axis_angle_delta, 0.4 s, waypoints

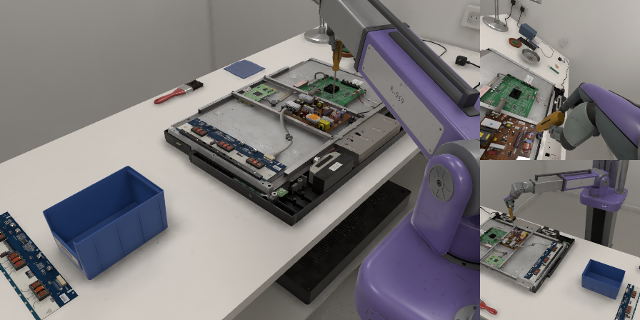R 616 -444 1103, 0 0 -100, -25 -97 0, 3, tips 15 29 122, 16 61 122, 7 33 71, -7 29 65, -17 31 58. Camera -45 626 1596, 57 -56 -59, -71 -70 -2

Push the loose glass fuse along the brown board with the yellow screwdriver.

position: -0.8 -1.7 -2.1; rotation: 0.01 0.43 -0.90 0.3; gripper: 0.0; thumb: 0.5 3.2 -1.5; index: 0.6 -3.3 -1.5; middle: 0.0 0.0 0.0; ring: 0.0 0.0 -0.1; little: 0.1 0.0 0.0
